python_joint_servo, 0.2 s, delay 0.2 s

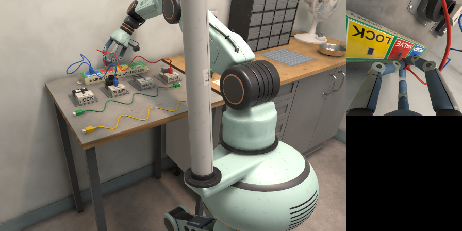R joints 2 51 47 41 76 -103, 652 131 878, 1 63 -78, 1 78 63, 7, tips 0 -6 143, 14 2 147, -14 3 147. Torso joints 161. Base. Camera -489 557 1317, 70 -49 -52, -56 -83 3
arm.servo_j([0.039, 0.888, 0.813, 0.707, 1.335, -1.800])
arm.gripper.move(0.007)
arm.move_thumb(0.000, -0.006, 0.143)
arm.move_index(0.014, 0.002, 0.147)
arm.move_middle(-0.014, 0.003, 0.147)
torso.move(0.161)
base.move(0.000, 0.000, 0.000)

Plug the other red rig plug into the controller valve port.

arm.servo_j([0.035, 0.898, 0.832, 0.704, 1.320, -1.817])
arm.gripper.move(0.000)
arm.move_thumb(0.000, 0.000, 0.140)
arm.move_index(-0.008, -0.005, 0.134)
arm.move_middle(0.008, -0.005, 0.134)
